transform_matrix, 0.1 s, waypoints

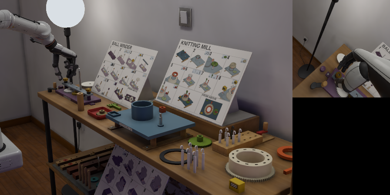R 589 327 89, 0 -1 -100, 98 18 0, 35, tips 22 39 177, 34 95 178, 9 95 178, -14 58 88, -31 55 81. Base. Camera -296 -1737 638, 54 79 -30, 82 -57 -2
matrix: -0.182 0.983 0.002 0.589 0.983 0.182 -0.011 0.327 -0.012 0.000 -1.000 0.089; gripper: 0.035; thumb: 0.022 0.039 0.177; index: 0.034 0.095 0.178; middle: 0.009 0.095 0.178; ring: -0.014 0.058 0.088; little: -0.031 0.055 0.081
base: 0.000 0.000 0.000

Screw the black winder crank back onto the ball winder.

matrix: -0.203 0.979 0.003 0.585 0.979 0.203 -0.011 0.329 -0.011 0.001 -1.000 0.116; gripper: 0.034; index: 0.034 0.095 0.177; middle: 0.009 0.094 0.178; ring: -0.014 0.058 0.093; little: -0.030 0.056 0.084
